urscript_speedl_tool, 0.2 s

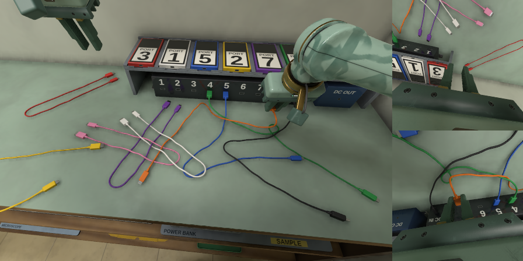R 203 338 349, 0 93 36, -100 0 0, 15. L -236 197 404, 3 97 26, -99 0 10, 21. Base. Head 6 52. Camera 1230, 0 78 62, 100 0 0

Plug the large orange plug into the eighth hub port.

speedl(in_tool([-0.084, -0.115, 0.103, 0.10, 0.00, 0.28]), a=5) # right
rq_move(255) # right
speedl(in_tool([0.000, 0.000, 0.000, 0.00, 0.00, 0.00]), a=5) # left
rq_move(207) # left
set_base([0.000, 0.000, 0.00])
set_head([0.00, 0.00])
